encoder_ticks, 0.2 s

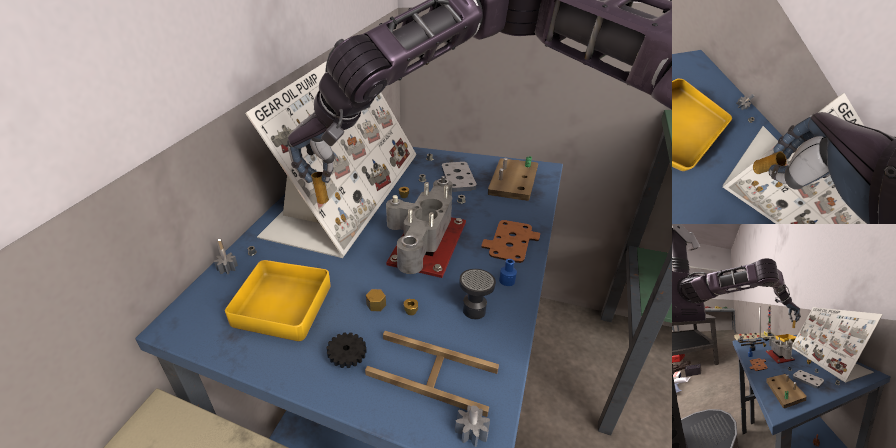R joints 115 53 -121 99 64 -71 68, 565 -307 179, -6 -16 -98, 94 -35 0, 14, tips 13 26 104, 20 52 106, 5 53 105, -9 35 50, -18 34 46. Torso joints 680. Base. Camera 409 304 518, 18 -80 -57, -98 -15 -10
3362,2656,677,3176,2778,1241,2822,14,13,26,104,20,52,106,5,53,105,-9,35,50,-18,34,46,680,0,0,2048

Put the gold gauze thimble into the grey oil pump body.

3363,2655,677,3178,2777,1239,2824,1,13,32,103,19,48,104,5,50,104,-9,35,50,-18,34,45,680,-16,27,1992
